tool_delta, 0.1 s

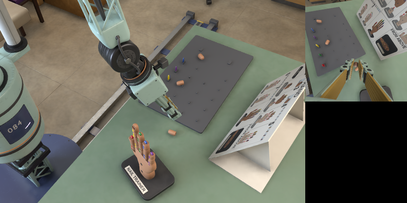R 28 865 656, 42 90 10, 37 -7 -93, 19. Base. Camera 968, -4 78 63, 100 5 0

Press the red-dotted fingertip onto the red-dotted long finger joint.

R487504480492498514491 B500500500
